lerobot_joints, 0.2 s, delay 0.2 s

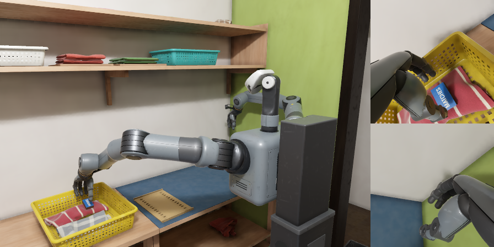R joints 99 77 -97 62 -88 60 -148, 701 -419 275, 0 0 -100, 91 -42 0, 45, tips 17 16 124, 26 78 124, 6 78 125, -15 78 121. L joints 81 89 -107 80 101 -27 14, 623 566 89, -1 0 -100, -99 -13 1, 64, tips 17 -6 124, 27 -87 125, 6 -87 124, -16 -87 121. Torso joints 607. Base. Camera -601 804 663, 82 -53 -20, -55 -84 -2
{"right_j1.pos": 99.1, "right_j2.pos": 76.9, "right_j3.pos": -97.1, "right_j4.pos": 61.5, "right_j5.pos": -88.1, "right_j6.pos": 59.9, "right_j7.pos": -147.9, "right_grip.pos": 47, "right_thumb_x.pos": 16.8, "right_thumb_y.pos": 15.9, "right_thumb_z.pos": 123.9, "right_index_x.pos": 26.3, "right_index_y.pos": 77.6, "right_index_z.pos": 124.4, "right_middle_x.pos": 5.6, "right_middle_y.pos": 77.8, "right_middle_z.pos": 124.6, "right_ring_x.pos": -15.3, "right_ring_y.pos": 77.7, "right_ring_z.pos": 121.0, "left_j1.pos": 81.2, "left_j2.pos": 88.9, "left_j3.pos": -107.1, "left_j4.pos": 80.1, "left_j5.pos": 101.0, "left_j6.pos": -27.2, "left_j7.pos": 14.3, "left_grip.pos": 67, "left_thumb_x.pos": 17.1, "left_thumb_y.pos": -6.1, "left_thumb_z.pos": 123.7, "left_index_x.pos": 27.2, "left_index_y.pos": -86.7, "left_index_z.pos": 125.0, "left_middle_x.pos": 5.6, "left_middle_y.pos": -86.8, "left_middle_z.pos": 124.5, "left_ring_x.pos": -16.2, "left_ring_y.pos": -86.7, "left_ring_z.pos": 120.9, "t1.pos": 606.9, "forward.pos": 0.0, "left.pos": 0.0, "turn_left.pos": 0.0}

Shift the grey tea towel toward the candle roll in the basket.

{"right_j1.pos": 99.2, "right_j2.pos": 77.0, "right_j3.pos": -97.1, "right_j4.pos": 61.6, "right_j5.pos": -88.1, "right_j6.pos": 59.9, "right_j7.pos": -147.9, "right_grip.pos": 47, "right_thumb_x.pos": 16.9, "right_thumb_y.pos": 16.0, "right_thumb_z.pos": 123.9, "right_index_x.pos": 26.9, "right_index_y.pos": 78.5, "right_index_z.pos": 124.6, "right_middle_x.pos": 5.6, "right_middle_y.pos": 78.0, "right_middle_z.pos": 124.6, "right_ring_x.pos": -15.0, "right_ring_y.pos": 77.9, "right_ring_z.pos": 120.5, "left_j1.pos": 81.3, "left_j2.pos": 90.9, "left_j3.pos": -107.4, "left_j4.pos": 81.9, "left_j5.pos": 99.9, "left_j6.pos": -26.6, "left_j7.pos": 15.3, "left_grip.pos": 55, "left_thumb_x.pos": 17.1, "left_thumb_y.pos": -10.3, "left_thumb_z.pos": 123.8, "left_index_x.pos": 27.1, "left_index_y.pos": -84.9, "left_index_z.pos": 125.0, "left_middle_x.pos": 5.6, "left_middle_y.pos": -84.5, "left_middle_z.pos": 124.5, "left_ring_x.pos": -16.0, "left_ring_y.pos": -80.4, "left_ring_z.pos": 120.9, "t1.pos": 606.9, "forward.pos": 0.0, "left.pos": 0.0, "turn_left.pos": 0.0}
